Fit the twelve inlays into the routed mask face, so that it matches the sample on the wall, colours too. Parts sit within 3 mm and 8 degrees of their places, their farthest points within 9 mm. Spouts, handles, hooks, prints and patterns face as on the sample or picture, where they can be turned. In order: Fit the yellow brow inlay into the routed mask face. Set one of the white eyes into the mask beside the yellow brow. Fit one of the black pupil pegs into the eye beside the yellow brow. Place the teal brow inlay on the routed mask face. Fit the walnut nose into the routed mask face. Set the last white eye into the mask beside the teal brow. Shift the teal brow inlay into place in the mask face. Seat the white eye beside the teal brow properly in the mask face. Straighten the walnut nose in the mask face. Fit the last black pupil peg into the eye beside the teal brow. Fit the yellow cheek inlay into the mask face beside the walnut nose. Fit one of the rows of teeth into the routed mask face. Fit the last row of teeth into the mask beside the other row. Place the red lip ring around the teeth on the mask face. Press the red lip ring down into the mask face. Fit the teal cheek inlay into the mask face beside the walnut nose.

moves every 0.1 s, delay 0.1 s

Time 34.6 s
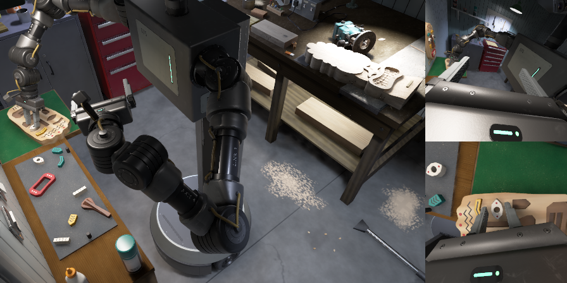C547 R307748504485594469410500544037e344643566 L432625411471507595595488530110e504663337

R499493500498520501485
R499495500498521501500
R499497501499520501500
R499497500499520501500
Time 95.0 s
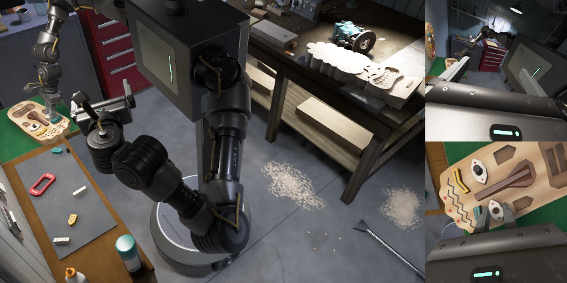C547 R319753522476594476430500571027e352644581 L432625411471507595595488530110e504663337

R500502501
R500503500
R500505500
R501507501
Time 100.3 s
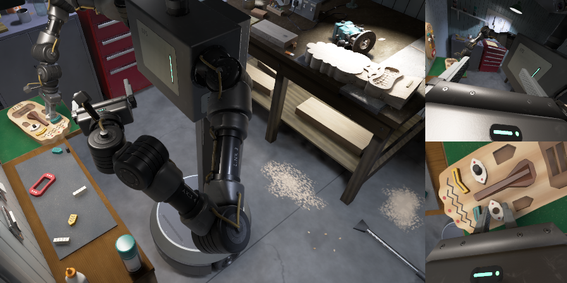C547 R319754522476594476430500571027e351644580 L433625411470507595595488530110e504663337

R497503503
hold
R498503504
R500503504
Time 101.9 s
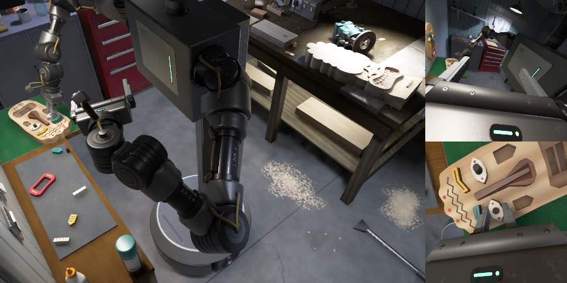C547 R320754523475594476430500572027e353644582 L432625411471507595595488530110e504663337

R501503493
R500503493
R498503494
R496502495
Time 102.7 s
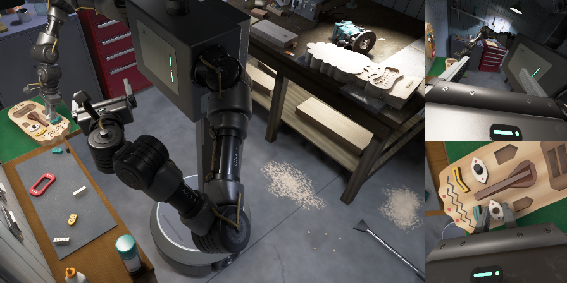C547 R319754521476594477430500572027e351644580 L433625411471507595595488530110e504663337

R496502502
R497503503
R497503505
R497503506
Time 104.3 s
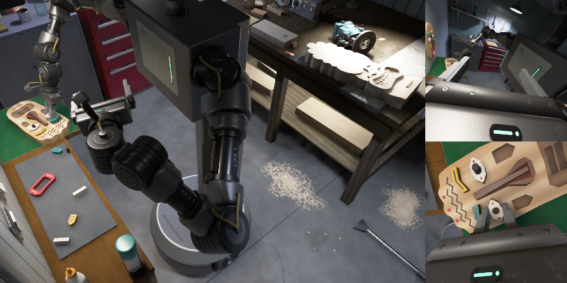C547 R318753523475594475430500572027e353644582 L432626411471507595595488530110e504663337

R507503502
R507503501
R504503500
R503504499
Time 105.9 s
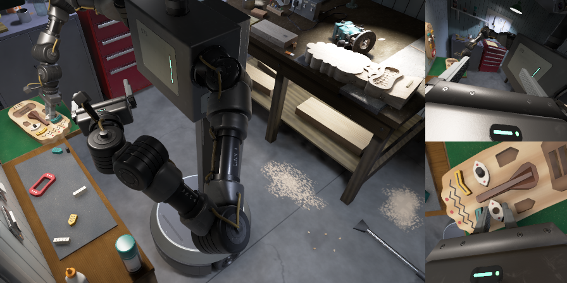C547 R319754521476594475430501572027e352645581 L433625411470507595595488530110e504663337

R499503506501499500500
R500503508501497500500
R499503508
R499504506501501500500
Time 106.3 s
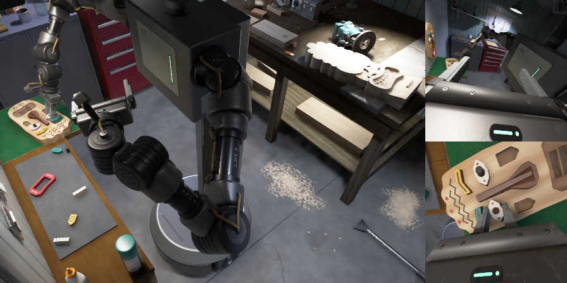C547 R319754522476594475429501570027e352644581 L433625411470507595595488530110e504663337

R499504504501504500500
R499503503
R499504503501500500500
R499504502501497500500
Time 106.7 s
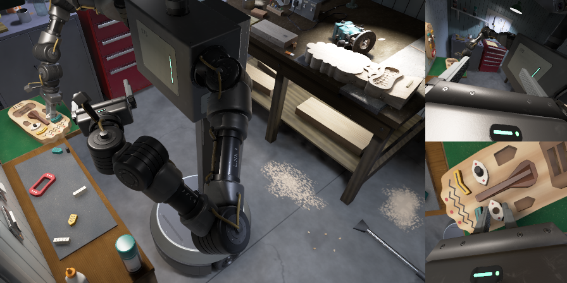C547 R319754522476594475431501572027e352644582 L433625411471507595595488530110e504663337

hold
R499503501501500500500
R498503501501503500500
R498504500
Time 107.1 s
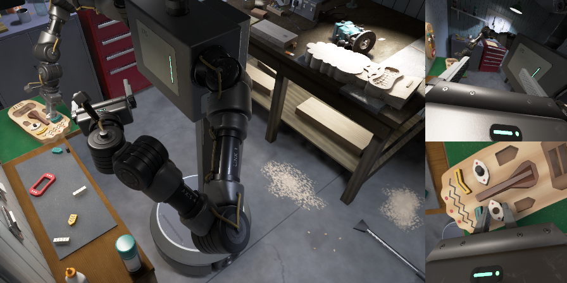C547 R319754522476594475430501571027e352644582 L433625411471507595595488530110e504663337

R498503500501500501500
R498503499501497501500
R498503499500497500500
R497503499500499500500
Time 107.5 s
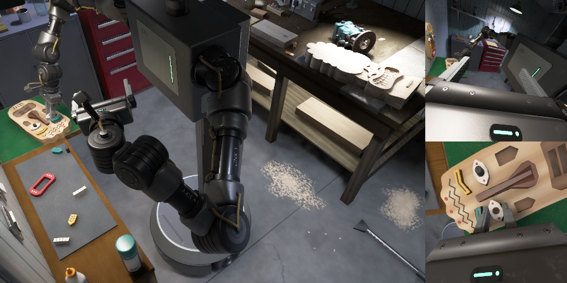C547 R319754522476594476429500571027e352645581 L433625411471507595595488530110e504663337

R497503499500503500500
R498503500501504501500
R499503501500501501500
R499503501500498500500
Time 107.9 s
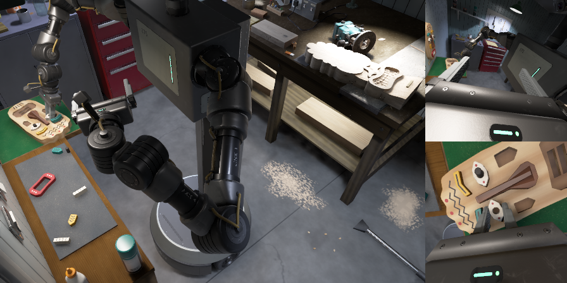C547 R319754522475594476431500573027e352645581 L433625411471507595595488530110e504663337

R500503502500496500500
R501503502501498500500
R501503503501502500500
R502503503501504500500
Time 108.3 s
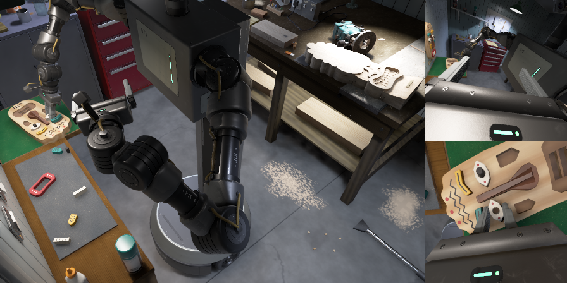C547 R319754522476594475429501571027e352645581 L432625411470507595595488530110e504663337

hold
R503503502501498500500
R503504501501496500500
hold
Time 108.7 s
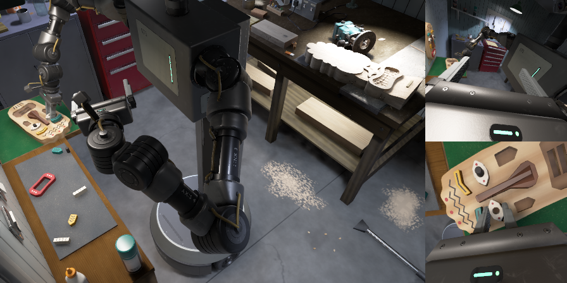C547 R319753522475594476430500571027e352645582 L432625411470507595595488530110e504663337

R501503500500501499500
R500503499500503499500
hold
R499503499501500500500
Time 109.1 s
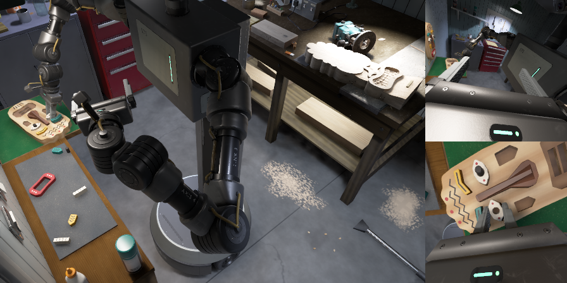C547 R319754522475594476431501572027e352645582 L433625411471507595595488530110e504663337

R498503498501497500500
hold
R497503499500500500500
R497503501500503500500
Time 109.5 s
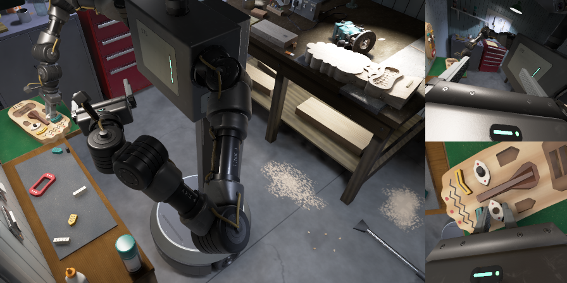C547 R319754522476594476429500571027e352645581 L433625411471507595595488530110e504663337

hold
R498503502
R500503503500498501500
R500503503500496501500
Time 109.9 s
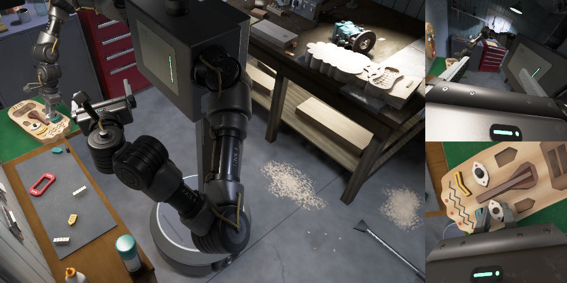C547 R318754522476594476431501572027e352645581 L433625411470507595595488530110e504663337

R500503504501498500500
R501503504501502500500
R502503505501504500500
R502504505
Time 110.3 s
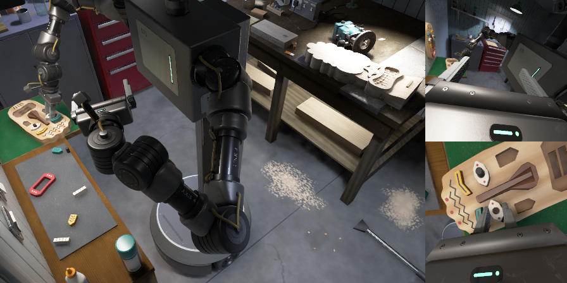C547 R319754522475594475430501572027e352645582 L433625411470507595595488530110e504663337

R502504504501498500500
R502503503501496500500
R502503502
R501504501501502499500
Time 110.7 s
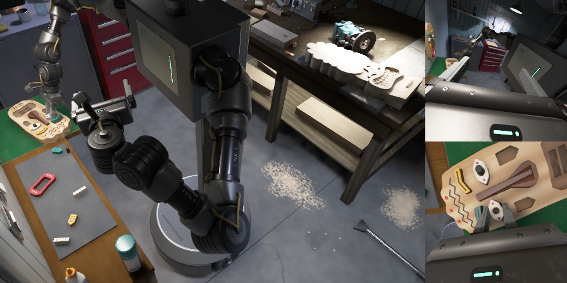C547 R319753523475594475429500570027e353645582 L433625411471507595595488530110e504663337

R501504500501504499500
R501503499
R501503498501499500500
R500503496500496500500
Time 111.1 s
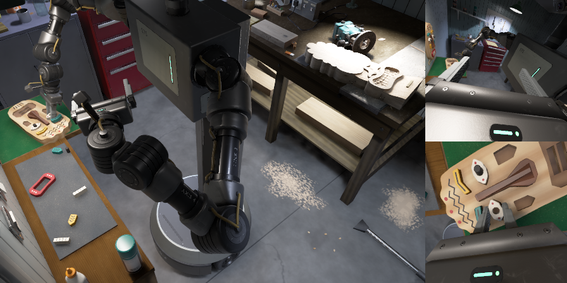C547 R319754523475594476431500573027e353645582 L433625411471507595595488530110e504663337

R499503496
R498503496500500500500
R498503498500503500500
R497502499500503500500
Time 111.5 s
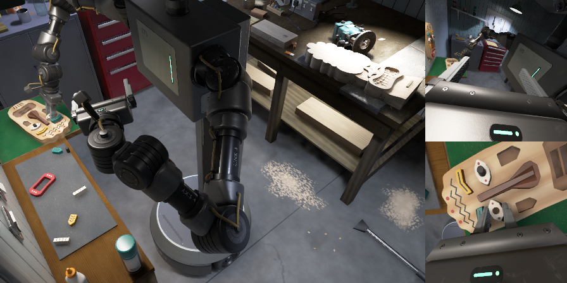C547 R319754522476594476430500571027e352645581 L433625411471507595595488530110e504663337

R496503499500500500500
R497503500500497501500
R497503501500497501500
R497502502501500500500
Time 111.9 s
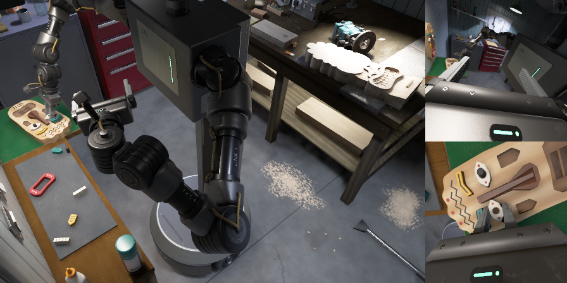C547 R319754521476594475429501571027e352645581 L433625411471507595595488530110e504663337

R497503503501503500500
R498503503
R499503504
R499503504501498500500
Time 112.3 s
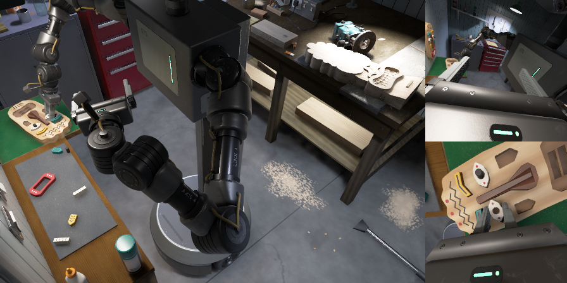C547 R318754522476594476431501572027e352645581 L433625411470507595595488530110e504663337

R499503504501497500500
R500503505
R500503506501502501500
R499503507501504500500
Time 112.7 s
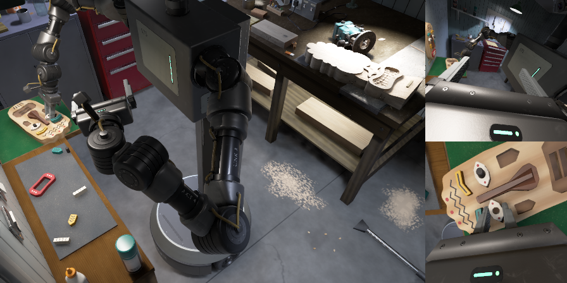C547 R318754522476594475429501570027e352645581 L433625411470507595595488530110e504663337

R499503507
hold
hold
R499501504501500500500
R499499505501499500500
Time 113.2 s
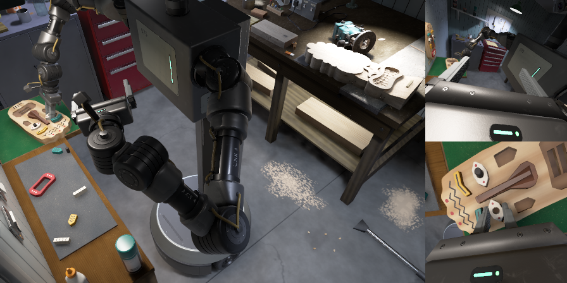C547 R318754523476594475431501572027e353645582 L433625411470507595595488530110e504663337

R500498505501498500500
R500498505501497501500
R501499504500498501500
R502500504
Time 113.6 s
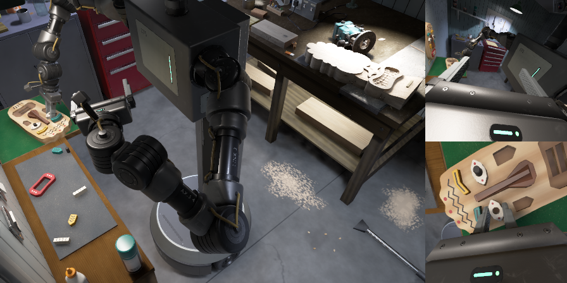C547 R318753524476594476429500571027e353644583 L432625411471507595595488530110e504663337

hold
hold
hold
hold
hold
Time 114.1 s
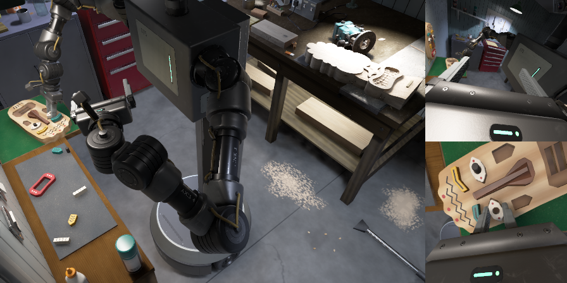C547 R319753525476594475429500570027e354644584 L432625411471507595595488530110e504663337

R500499498
R500499497500499500500
hold
hold
R500501500
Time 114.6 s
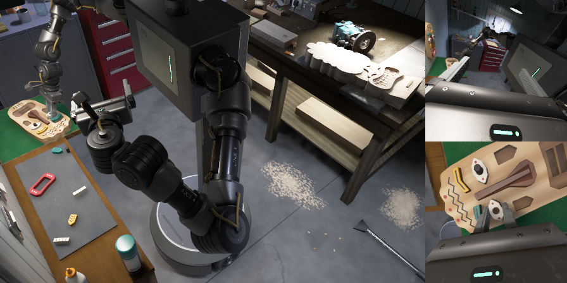C547 R319753524476594475428500570027e354644584 L432625411471507595595488530110e504663337

hold
hold
R500500500
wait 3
R500500500500500500510
hold
hold
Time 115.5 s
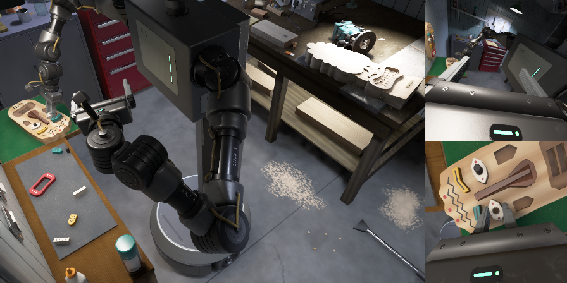C547 R319753524476594475428500570027e354644583 L432625411471507595595488530110e504663337

hold
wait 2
R500499501
R500493500
R501485499
